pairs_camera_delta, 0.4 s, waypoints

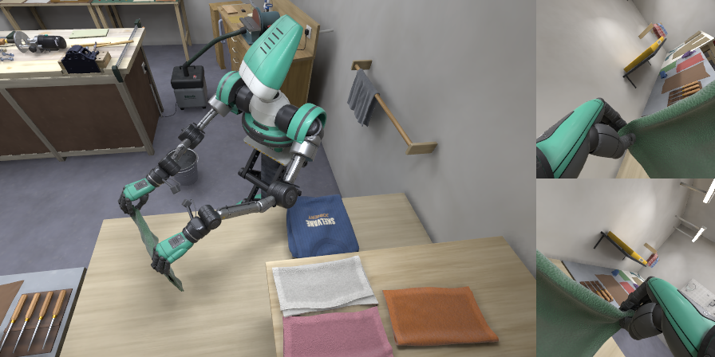R -499 125 959, -41 78 47, -67 9 -74, 0, tips 10 37 124, 21 49 125, 5 53 127, -12 55 120, -27 48 108. L -340 274 832, -41 79 46, 66 -9 74, 0, tips 20 -41 124, 16 -57 126, 4 -50 125, -12 -46 120, -27 -48 109. Base. Camera 1126, 2 -64 -77

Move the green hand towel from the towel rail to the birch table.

R: position x=-30 y=+29 z=+17 rotation rx=+0.3 ry=+2.3 rz=+1.3 thumb thumb_x=+10 thumb_y=+29 thumb_z=-14 index index_x=-1 index_y=-18 index_z=-8 middle middle_x=+0 middle_y=-11 middle_z=-6 ring ring_x=+0 ring_y=+0 ring_z=+0 little little_x=+0 little_y=+0 little_z=+0 | L: position x=-35 y=+36 z=+12 rotation rx=+0.4 ry=+1.9 rz=+1.4 grip=+1 thumb thumb_x=-1 thumb_y=-26 thumb_z=-13 index index_x=+4 index_y=+20 index_z=-8 middle middle_x=+1 middle_y=+7 middle_z=-4 ring ring_x=+0 ring_y=-1 ring_z=+0 little little_x=+0 little_y=+0 little_z=+0
